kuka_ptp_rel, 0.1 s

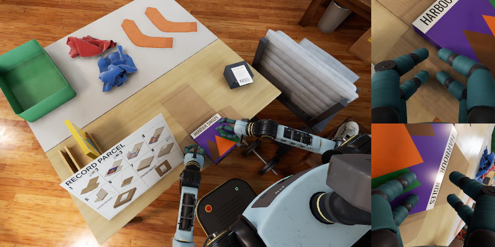R joints -9 35 -31 126 19 -46 7, 424 -75 858, 62 49 -61, 48 37 79, 43, tips 18 -30 131, 19 29 131, -19 29 131, -19 -30 131. L joints -10 34 -28 125 25 -52 88, 408 87 830, 53 -47 -70, -67 -74 -1, 11, tips 18 14 131, 19 -14 131, -19 -14 131, -19 13 131. Torso joints 721. Base. Camera 210 275 1789, 33 -21 -92, -53 -85 1

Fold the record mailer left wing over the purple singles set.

R: PTP_REL {A1 -3.22, A2 -2.56, A3 -0.42, A4 2.53, A5 -6.02, A6 -1.45, A7 2.20}
R: GRIP(47.4)
L: PTP_REL {A1 -0.05, A2 0.03, A3 0.02, A4 0.04, A5 0.00, A6 0.02, A7 0.00}
L: GRIP(11.7)
L: SET_ring({ring_x 0.0, ring_y 1.2, ring_z 0.2})
